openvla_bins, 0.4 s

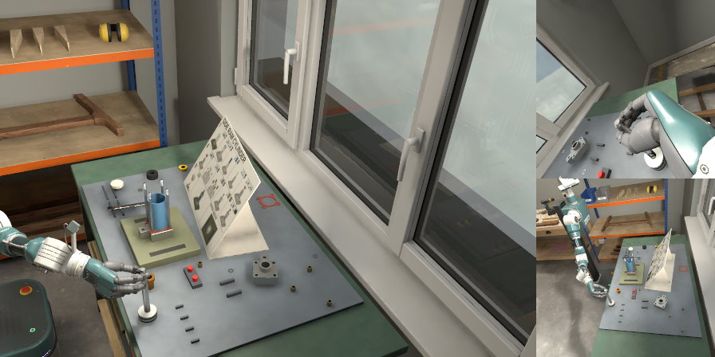R -314 243 1356, 83 6 55, 44 52 -73, 9, tips 15 34 124, 24 57 126, 7 59 125, -10 41 59, -22 41 54. Base. Camera 1920, 6 -83 -56

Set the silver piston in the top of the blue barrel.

129 123 124 128 128 128 0 128 128 128 128 128 128 128 128 128 128 129 127 128 129 127 128 128 128
